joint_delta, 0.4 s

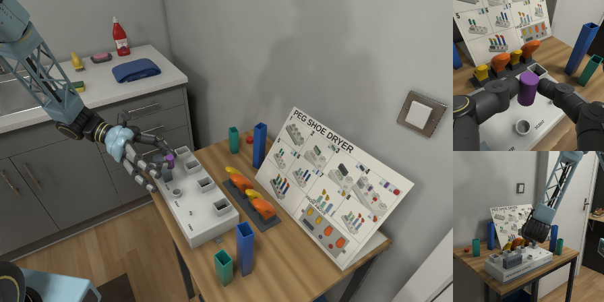R joints -7 30 6 128 -69 79 -113, 539 -157 219, -5 -93 -36, -100 4 4, 18, tips 0 -22 176, 30 95 176, 0 19 178, -30 95 176. Torso joints 479. Base. Camera -33 -449 753, 75 15 -64, 17 -99 -3

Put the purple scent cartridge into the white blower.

R450569478597331504650486t500505499i500501500m500493498r500501500 B500500500
